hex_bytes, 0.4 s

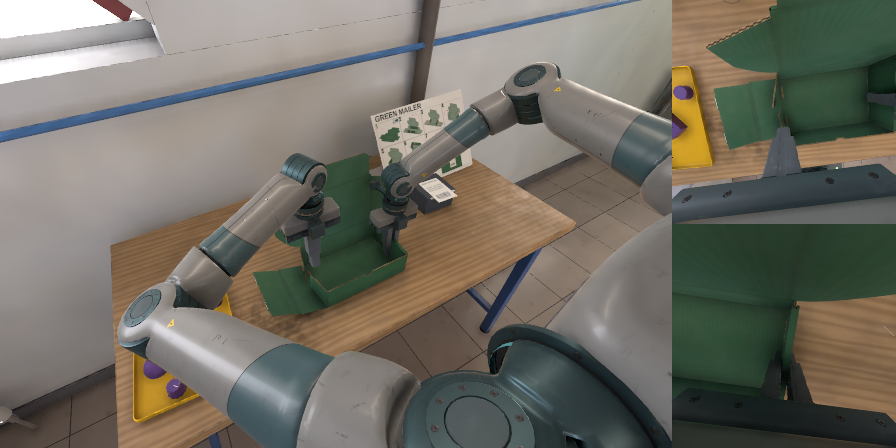R 140 738 645, 0 100 0, 88 0 47, 10. L -73 617 505, 0 100 0, 88 0 47, 0. Base. Camera 762, -2 70 72, 100 3 0

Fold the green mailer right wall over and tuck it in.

80B7E080D7F47FF7FE9E088F54381F5B37F1803FF4800800800
